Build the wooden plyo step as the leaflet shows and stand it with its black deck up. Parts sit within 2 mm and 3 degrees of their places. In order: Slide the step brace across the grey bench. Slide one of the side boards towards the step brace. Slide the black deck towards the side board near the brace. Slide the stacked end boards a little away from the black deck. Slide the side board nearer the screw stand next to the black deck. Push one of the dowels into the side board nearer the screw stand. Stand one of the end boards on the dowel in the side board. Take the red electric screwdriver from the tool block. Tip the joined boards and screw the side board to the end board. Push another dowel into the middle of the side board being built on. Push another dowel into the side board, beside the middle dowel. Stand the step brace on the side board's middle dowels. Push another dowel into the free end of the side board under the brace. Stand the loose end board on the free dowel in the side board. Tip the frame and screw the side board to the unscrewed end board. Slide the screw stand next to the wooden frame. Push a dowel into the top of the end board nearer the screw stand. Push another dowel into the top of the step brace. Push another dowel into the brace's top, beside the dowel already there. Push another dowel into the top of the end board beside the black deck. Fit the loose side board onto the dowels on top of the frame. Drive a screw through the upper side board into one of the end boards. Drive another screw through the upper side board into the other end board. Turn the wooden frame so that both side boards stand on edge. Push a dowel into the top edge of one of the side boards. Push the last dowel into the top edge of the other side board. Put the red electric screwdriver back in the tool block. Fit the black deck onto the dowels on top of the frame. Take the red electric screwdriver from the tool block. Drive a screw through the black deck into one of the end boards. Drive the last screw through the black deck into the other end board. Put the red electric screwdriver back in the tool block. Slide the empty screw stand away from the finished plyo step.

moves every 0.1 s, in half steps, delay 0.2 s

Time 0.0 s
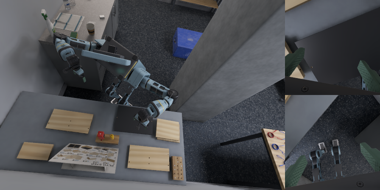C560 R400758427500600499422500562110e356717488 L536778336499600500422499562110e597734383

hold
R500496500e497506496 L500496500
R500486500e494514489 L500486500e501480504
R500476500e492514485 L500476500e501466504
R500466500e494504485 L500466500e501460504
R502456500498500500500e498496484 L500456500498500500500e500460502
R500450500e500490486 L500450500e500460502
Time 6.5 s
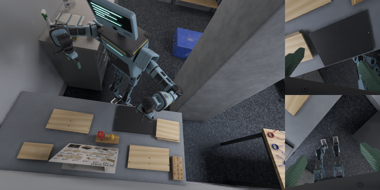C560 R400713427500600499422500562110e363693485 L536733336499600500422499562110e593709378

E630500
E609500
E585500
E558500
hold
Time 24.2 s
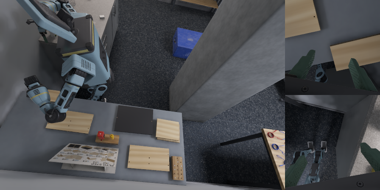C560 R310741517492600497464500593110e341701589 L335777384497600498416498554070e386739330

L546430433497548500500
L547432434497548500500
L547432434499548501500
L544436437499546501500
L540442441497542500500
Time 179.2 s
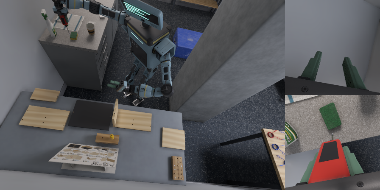C560 R343726564500600500600500492042e415692582 L468734399416449482553415498044e582729392

L527590492543480538500e451590545
L531590494542480536500e455588552
L532592496543480538500e459582559
L532592496543480538500e460578565
L529592498545480537500e469578576
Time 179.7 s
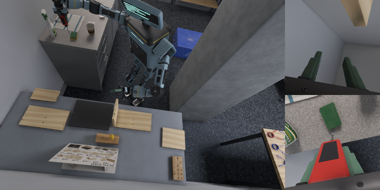C560 R343727564500600500600500492042e415693581 L475757397440439448578440481044e571748401

L523590501544482535500e478582589
L520590503542480536500e483580603
L517592502544480535500e478570610
L514584497541480533500e472548595
L512572489536480528500
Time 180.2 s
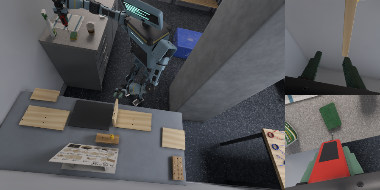C560 R343727564500600500600500492042e415692581 L482785397477455414597484483044e562774430

L506542474523488517500
L498504462508496507500
L499494473
L500496491502500499500
hold
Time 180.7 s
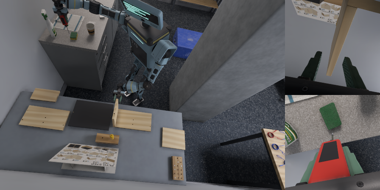C560 R343726564500600500600500492042e415692581 L484795391492469405600500491044e557777438

L500498500
L503500496
L507500483500498500500
L512498468
L508492457
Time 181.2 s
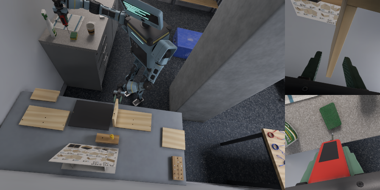C560 R343727564500600500600500492042e415692581 L484795390492469405600500491044e557777437

L502488449
L497482445
L496482447e495484473
L497484449e495482473
L497484454e495486478
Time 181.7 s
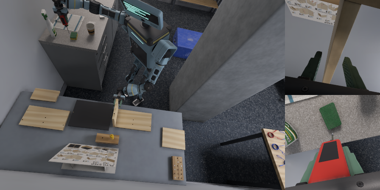C560 R343727564500600500600500492042e415692581 L485791376492469405600500492044e558773431

L499488464e496490484
L499492473e496494489
L500496487
L501498497
hold
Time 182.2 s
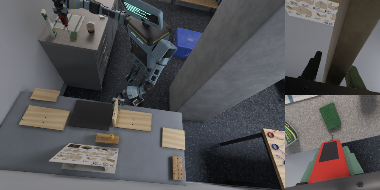C560 R343727564500600500600500492042e415692581 L484789367492469405600500492044e557771427

hold
L500502500500498500460
L500500500500498500460
L500498500500500500464
hold
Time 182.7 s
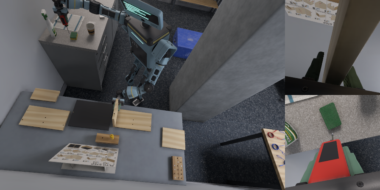C560 R343727564500600500600500492042e415692581 L484788367493469405600500493022e557771427

L501498497502500499500
L499492485511500499500
L498482471521500497500
L497478461529500495500
L499478460532500496500
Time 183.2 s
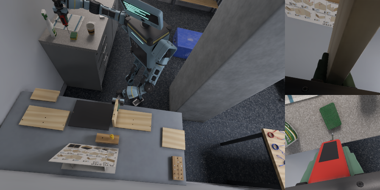C560 R343727564500600500600500492042e415692581 L484786364493477403600501493018e559770425

L500478466532500496500
L501482481531502494500
L501484515532500496500e517496489
L503482548534498495500e512502500
L504486562533498498500e507508510
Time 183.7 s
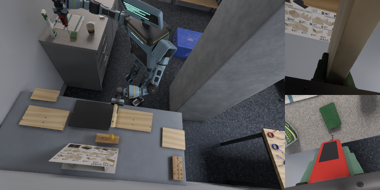C560 R343727564500600500600500492042e415692581 L484781359492505400600500492018e565768420

L506490561533498502500e502510512
L505496559533496502500
L503498555534498504500e491518530
L501502540536498503500e490522535
L501506515536498503500e483518532
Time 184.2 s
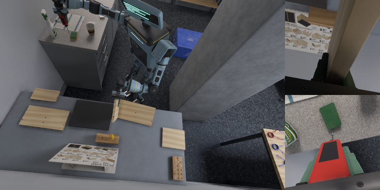C560 R343726564500600500600500492042e415692582 L485779375493534406600498491018e565771424

L500510488538496502500e477512524
L499510469537496501500e468504517
L498514458537496501500e466498512
L500520454537496501500e462496509
L501526452537496501500e458492507
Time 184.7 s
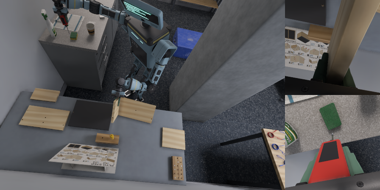C560 R343727564500600500600500492042e415692581 L484779371494559420600498491019e558772429

L501534452536496499500e455488504
L504540452536494499500e447488511
L505548454536494499500e441486514
L506554456535494497500e443478508
L508560459534494495500e447470499
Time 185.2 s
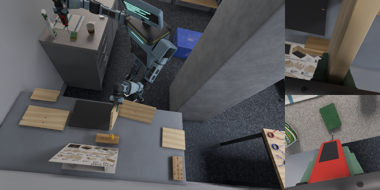C560 R343727564500600500600500492042e415693581 L483781359493581442599501490019e544768430

L507562467529494495500e457468492
L502562474526496497500e466468487
L500554479521498500500e474472489
L500550479520500498500e477472487
L499546482515500499500
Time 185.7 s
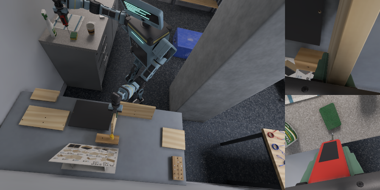C560 R343727565500600500600500492042e415692581 L483789351497593464600500492018e532758427

hold
hold
L504536495
L504534495
L503524496
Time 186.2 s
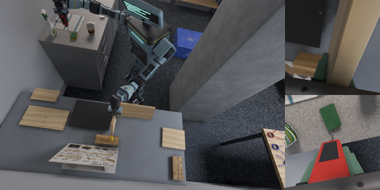C560 R343727565500600500600500492042e415693581 L483790350497595468600501493018e530755426

L502512499e494498506
L503502501e489494508
L500492504e488492507
L501488515e488498511
L503486521e488504520
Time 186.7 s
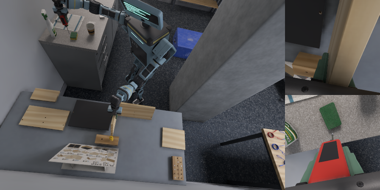C560 R342726564500600500600500492042e415692581 L483791350497595469600501492018e528755428

L504490528e489506526
L503496530e489506526
L503498530504496500500e489506526
L504498528e489506526
L504498528e489506526
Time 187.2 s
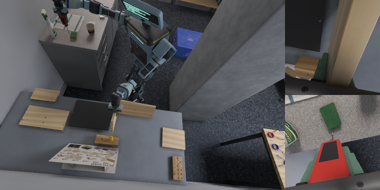C560 R343726564500600500600500492042e415692582 L483789357497595469600500491018e525758435

L503498526e490504524
L502498517e493500513
Le495496503
hold
hold
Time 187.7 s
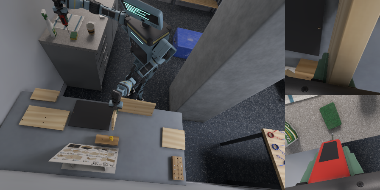C560 R343726564500600500600500492042e415692582 L484789361497595469600500492018e524760441

hold
L501506497
L500514491
L499516485e495488491
L500518479e490486494
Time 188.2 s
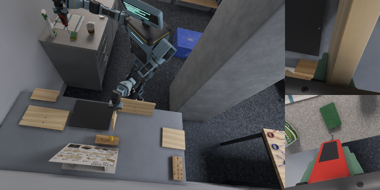C560 R343726564500600500600500492042e415692582 L483791360497595470600500492018e524759439

L498520476e494492494
L498524471
L499528469
L497532470
L498534471
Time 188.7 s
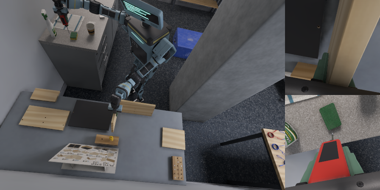C560 R343727564500600500600500492042e415692581 L483793356498597477600500492018e522753433

L498534476
L498532483e504526525
hold
L500526496
hold
